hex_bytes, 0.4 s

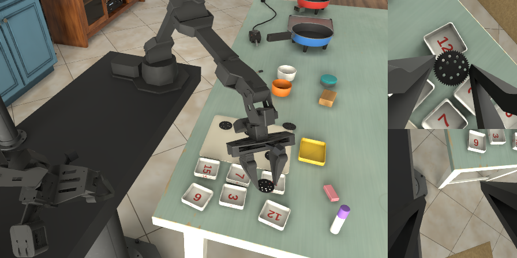R -187 482 375, 45 81 37, 89 -40 -21, 66. L 161 557 473, 14 87 -48, -96 0 -27, 41. Camera 635, 0 64 76, 100 0 0

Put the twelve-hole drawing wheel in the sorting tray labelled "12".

800800800800800800000922797A377F87F481E6CB
